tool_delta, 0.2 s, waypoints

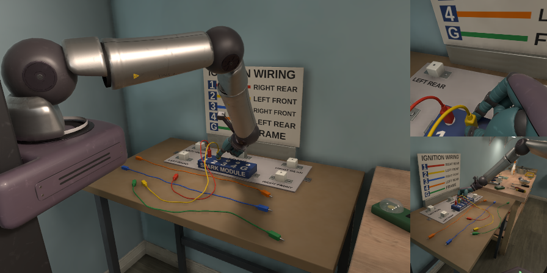R 35 447 1069, -59 74 33, 46 -2 89, 1, tips 17 33 124, 17 54 126, 6 45 62, -11 43 56, -22 42 51. Base. Camera 503, -2 33 94, 100 5 0

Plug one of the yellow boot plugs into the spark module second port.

R501500499502499501499t503535483i508463477m500501500r500500500l500500500 B500500500
